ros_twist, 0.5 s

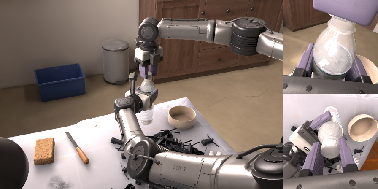R 695 -76 234, 0 -1 -100, -10 -99 1, 31. L 699 -85 145, 32 -95 -6, -95 -32 0, 52. Base. Camera -15 574 722, 64 -56 -52, -65 -76 2

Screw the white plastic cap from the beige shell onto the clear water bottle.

right_twist: {linear: {x: 0.000, y: 0.000, z: -0.001}, angular: {x: 0.01, y: -0.01, z: -0.71}}
right_gripper: {position: 0.021}
left_twist: {linear: {x: 0.000, y: 0.000, z: 0.000}, angular: {x: 0.00, y: 0.00, z: 0.00}}
left_gripper: {position: 0.047}
cmd_vel: {linear: {x: 0.000, y: 0.000}, angular: {z: 0.000}}
